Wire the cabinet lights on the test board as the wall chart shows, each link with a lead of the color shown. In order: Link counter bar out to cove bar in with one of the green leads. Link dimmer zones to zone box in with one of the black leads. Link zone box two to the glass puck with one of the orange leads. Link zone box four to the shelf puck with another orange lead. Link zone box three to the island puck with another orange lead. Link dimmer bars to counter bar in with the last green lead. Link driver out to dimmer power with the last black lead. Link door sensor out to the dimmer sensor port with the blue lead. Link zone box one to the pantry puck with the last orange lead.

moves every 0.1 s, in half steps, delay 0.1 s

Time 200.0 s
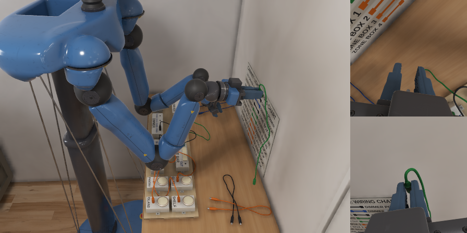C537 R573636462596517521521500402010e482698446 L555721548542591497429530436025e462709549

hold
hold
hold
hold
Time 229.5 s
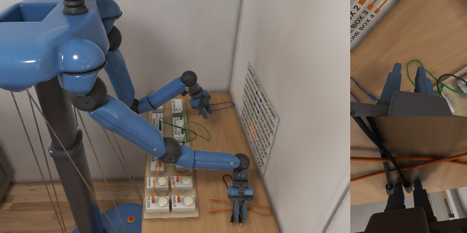C537 R567764425500582443600500501019e493687446 L542721544544590500431534436026e447708543

hold
hold
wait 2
R503478501505516493500
R505452502515532485500
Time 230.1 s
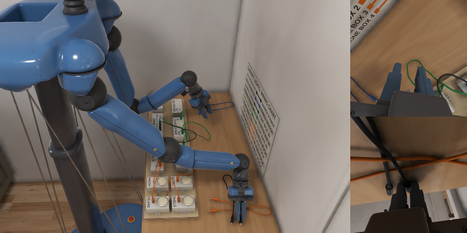C537 R567764425500582443600500499010e493687446 L542721544544590500431534436026e447708543

R513426507524542477500
R516408512528548473500
R522388520534548467500
R528376526540542462500
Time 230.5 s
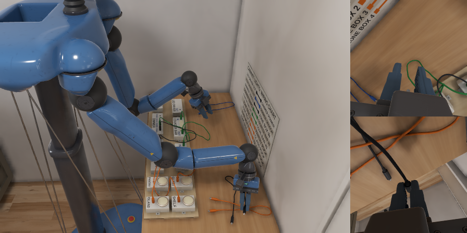C537 R569749426499590457594486470010e491690442 L542721544544590500431534436026e447708543

R525374529542532461500
R522378531540524464500
R517390531535518469500
R511404528532512471500
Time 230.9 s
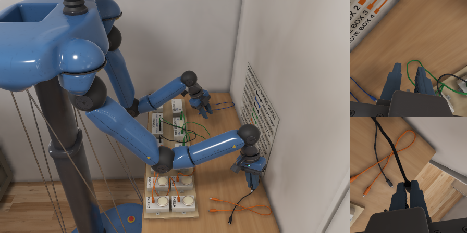C537 R575719434522597487575475439010e488692438 L542721544544590500431534436026e447708543

R506418527527506474500
R502430524522504478500
R501436522520504482500
R500436521520502482500
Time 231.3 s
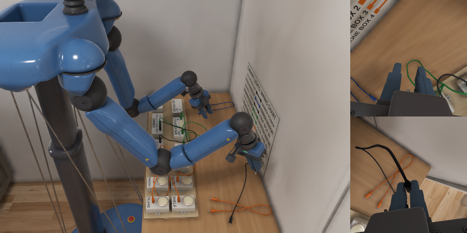C537 R576702439539592504567474431010e487693436 L542721544544590500431534436026e447708543

R498436522519500480500
R495436524519500480500
R493436524518498483500
R492438523518498483500
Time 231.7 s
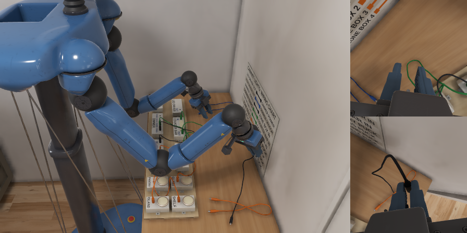C537 R575687444552584516563475427010e487693435 L542721544544590500431534436026e447708543

R491438521518498483500
R488438520518496483500
R487438521518496483500
R487438521518496483500
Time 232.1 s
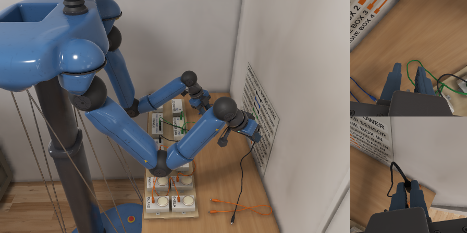C537 R573674449562574528562477425010e487693434 L542721544544590500431534436026e447708543

R487438521517496486500
R484440520517496486500
R484440520517494486500
R483440519517494486500
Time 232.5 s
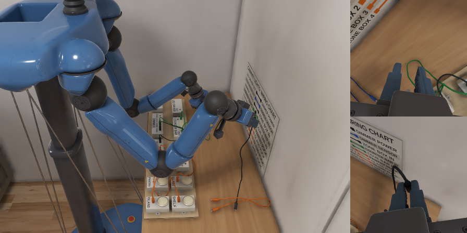C537 R570660454568561539562480424010e488692433 L542721544544590500431534436026e447708543

R483438519517494486500
R482438517519494485500
R482438517519494485500
R483438514520494487500
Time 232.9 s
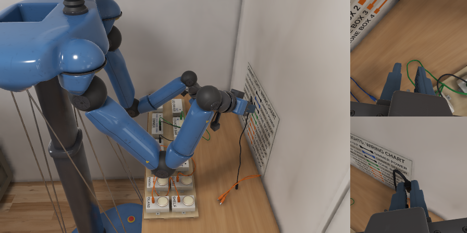C537 R566646458572547550563484424010e489691431 L542721544544590500431534436026e447708543

R483440514520494487500
R484440513521494488500
R487436510522494490500
R490438506523494492500
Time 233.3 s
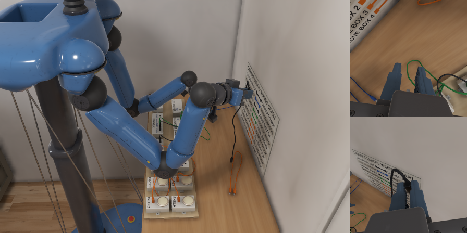C537 R562633461574532559565490425010e491689429 L542721544544590500431534436026e447708543

R493442504524496494500
R498448501524496494500
R500470500
hold
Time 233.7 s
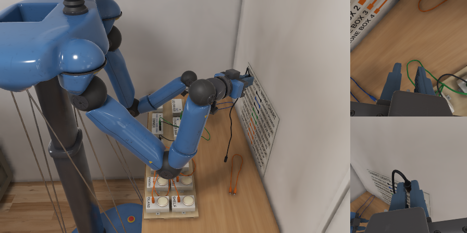C537 R561621461573518566567499426010e494686426 L542721544544590500431534436026e447708543

R498498501502500499500
R498500501
hold
hold
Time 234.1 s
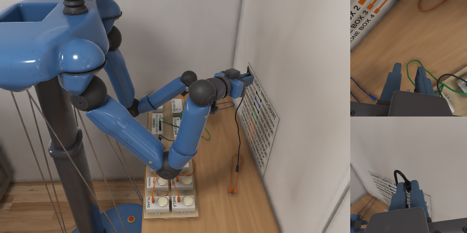C537 R561621461573517566567500426010e494687426 L542721544544590500431534436026e447708543

hold
hold
hold
hold
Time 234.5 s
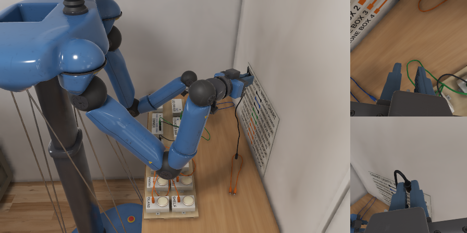C537 R561621461573517566567500426010e494687426 L542721544544590500431534436026e447708543

hold
hold
hold
hold
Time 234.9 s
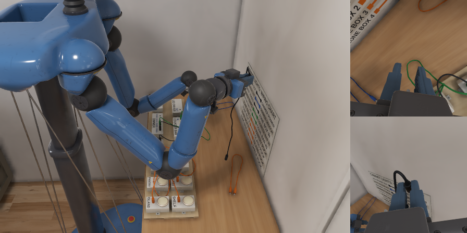C537 R561621461573517566567500426010e494687426 L542721544544590500431534436026e447708543

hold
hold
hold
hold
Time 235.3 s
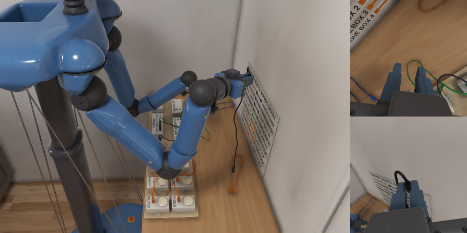C537 R561621461573517566567500426010e494687426 L542721544544590500431534436026e447708543

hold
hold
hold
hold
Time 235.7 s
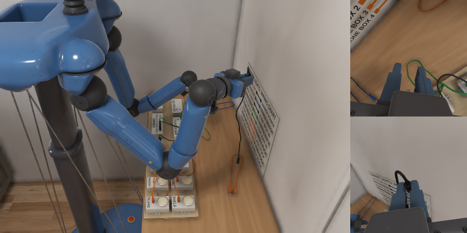C537 R561621461573517566567500426010e494687426 L542721544544590500431534436026e447708543

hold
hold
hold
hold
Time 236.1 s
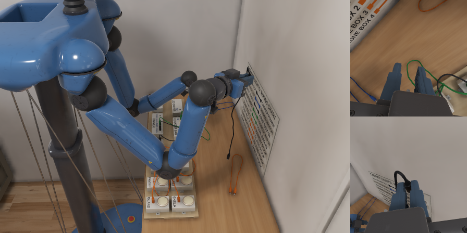C537 R561621461573517566567500426010e494687426 L542721544544590500431534436026e447708543

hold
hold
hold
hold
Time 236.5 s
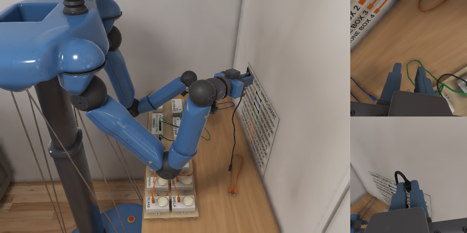C537 R561621461573517566567500426010e494687426 L542721544544590500431534436026e447708543

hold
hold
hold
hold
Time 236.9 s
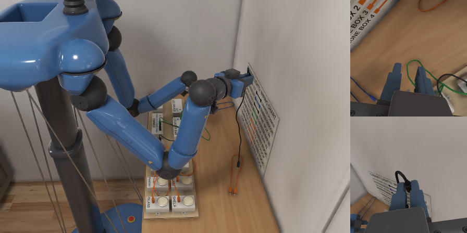C537 R561621461573517566567500426010e494687426 L542721544544590500431534436026e447708543

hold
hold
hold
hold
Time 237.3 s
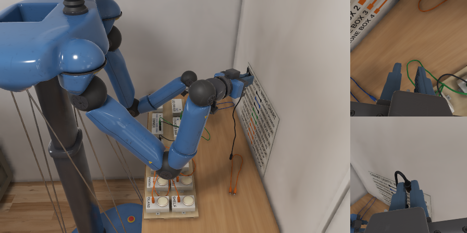C537 R561621461573517566567500426010e494687426 L542721544544590500431534436026e447708543

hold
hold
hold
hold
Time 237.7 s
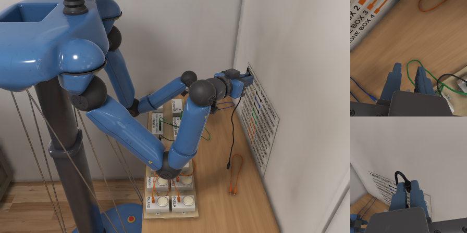C537 R561621461573517566567500426010e494687426 L542721544544590500431534436026e447708543

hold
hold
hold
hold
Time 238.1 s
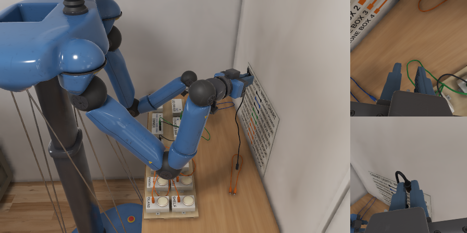C537 R561621461573517566567500426010e494687426 L542721544544590500431534436026e447708543

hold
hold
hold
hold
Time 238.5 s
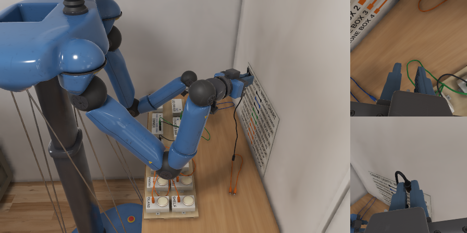C537 R561621461573517566567500426010e494687426 L542721544544590500431534436026e447708543

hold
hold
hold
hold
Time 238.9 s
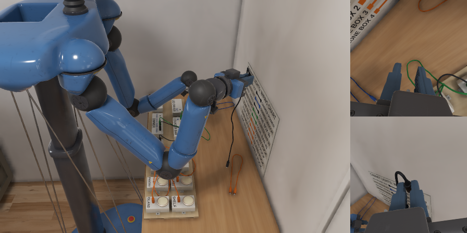C537 R561621461573517566567500426010e494687426 L542721544544590500431534436026e447708543

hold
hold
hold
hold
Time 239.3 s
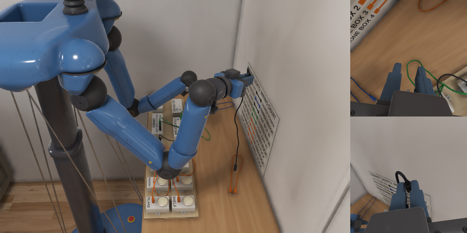C537 R561621461573517566567500426010e494687426 L542721544544590500431534436026e447708543

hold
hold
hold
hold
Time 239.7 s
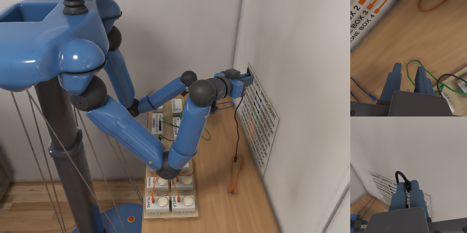C537 R561621461573517566567500426010e494687426 L542721544544590500431534436026e447708543

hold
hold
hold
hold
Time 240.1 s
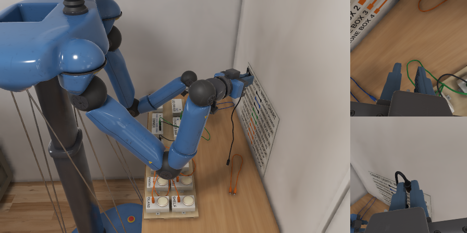C537 R561621461573517566567500426010e494687426 L542721544544590500431534436026e447708543

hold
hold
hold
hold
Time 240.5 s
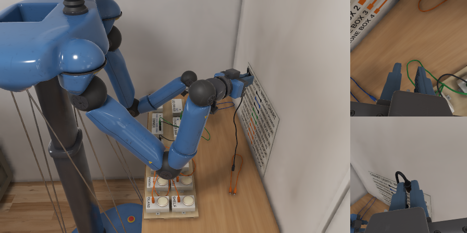C537 R561621461573517566567500426010e494687426 L542721544544590500431534436026e447708543

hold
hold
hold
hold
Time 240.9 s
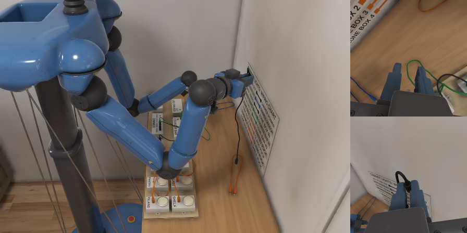C537 R561621461573517566567500426010e494687426 L542721544544590500431534436026e447708543

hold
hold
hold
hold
